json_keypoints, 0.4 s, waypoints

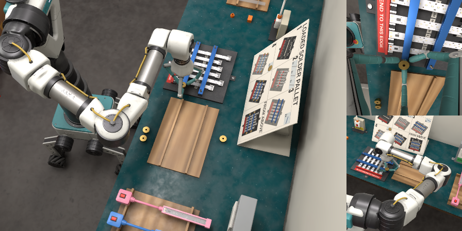R 549 -43 9, 0 0 -100, 87 -50 1, 28, tips 0 -20 166, 19 10 167, -17 10 167. Base. Camera 674 -792 1253, -10 45 -89, 99 15 -4
{"arm": {"points": [548.7, -43.0, 128.9, 528.6, -31.3, 8.8, 570.0, -55.0, 9.0], "thumb": [0.0, -19.8, 166.1], "index": [18.7, 10.1, 166.8], "middle": [-16.9, 10.2, 166.9]}, "base": [0.0, 0.0, 0.000]}

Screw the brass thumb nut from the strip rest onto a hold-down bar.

{"arm": {"points": [548.8, -43.1, 129.4, 528.5, -57.1, 9.4, 570.3, -30.4, 9.4], "thumb": [0.0, -20.1, 166.3], "index": [18.9, 10.9, 167.0], "middle": [-17.8, 10.5, 166.9]}, "base": [0.0, 0.1, 0.000]}
